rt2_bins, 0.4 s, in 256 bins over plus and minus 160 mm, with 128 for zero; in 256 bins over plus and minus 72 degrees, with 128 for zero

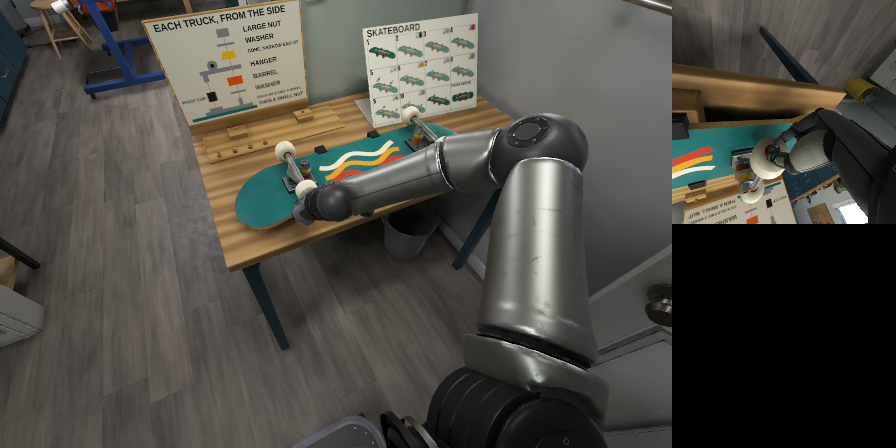R 589 -184 105, 88 -33 -34, -3 69 -73, 3, tips 12 28 104, 14 48 106, 5 38 53, -8 35 48. Base. Head -25 52. Camera 119 -34 635, 56 -26 -79, -42 -91 0

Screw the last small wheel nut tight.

0 128 127 129 184 130 129 255 129 127 128 128 128 128 128 128 128 128 129 127 128 128 128 128 128
